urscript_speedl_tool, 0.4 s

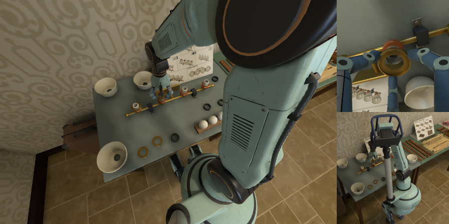R -40 505 384, -1 100 -1, -91 -1 41, 52, tips 0 -32 146, 31 18 146, -30 17 146. Base. Head -22 62. Camera 625, 0 88 47, 100 0 0

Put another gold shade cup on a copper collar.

speedl(in_tool([0.002, -0.002, 0.011, 0.00, 0.00, 0.00]), a=5)
rq_move(188)
set_thumb([0.000, 0.000, 0.000])
set_index([0.000, 0.000, 0.000])
set_middle([0.002, 0.003, 0.001])
set_base([0.000, 0.000, 0.000])
set_head([0.00, 0.00])
